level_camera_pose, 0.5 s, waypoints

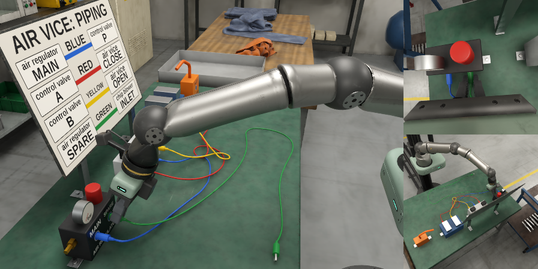R -172 516 550, -39 92 -5, 24 15 96, 12. Camera 567, 0 50 86, 100 -1 0
R457629388461592495524515596012

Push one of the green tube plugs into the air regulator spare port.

R456629388458591496524516596000
